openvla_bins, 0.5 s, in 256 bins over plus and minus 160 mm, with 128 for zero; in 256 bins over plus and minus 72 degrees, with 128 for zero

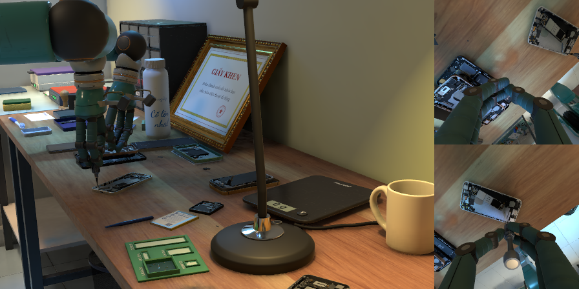R -249 28 1230, 3 97 24, -19 24 -95, 4, tips 0 -11 145, 12 10 146, -12 11 146. L -242 1 1399, -17 98 0, -34 -6 -94, 0, tips 0 5 145, 12 -3 147, -12 -5 146. Base. Camera 391, -2 -97 -25

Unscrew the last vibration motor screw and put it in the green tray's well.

128 131 129 128 128 128 0 128 128 128 128 128 128 128 128 128 128 128 128 128 128 128 0 128 128 128 128 128 128 128 128 128 128 128 128
